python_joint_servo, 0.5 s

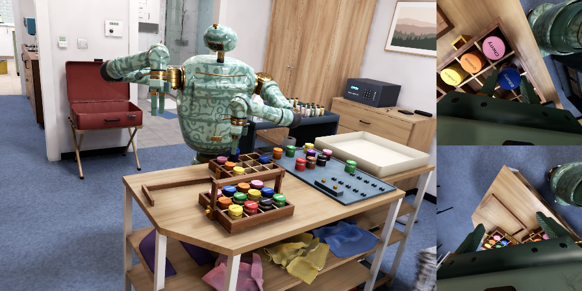R joints 112 65 -79 110 140 -126 18, 471 -331 273, 20 1 -98, -93 31 -19, 110. L joints 78 15 -74 106 123 -134 20, 414 16 94, -1 0 -100, -90 44 1, 45. Torso joints 296. Base. Camera 1723 -439 617, -90 26 -35, 24 97 10
right.servo_j([1.960, 1.139, -1.385, 1.922, 2.441, -2.198, 0.312])
right.gripper.move(0.110)
left.servo_j([1.367, 0.254, -1.284, 1.847, 2.148, -2.337, 0.341])
left.gripper.move(0.045)
torso.move(0.296)
base.move(0.000, 0.000, 0.000)

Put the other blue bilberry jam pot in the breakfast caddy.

left.servo_j([1.276, 0.248, -1.269, 1.846, 2.057, -2.348, 0.329])
left.gripper.move(0.035)
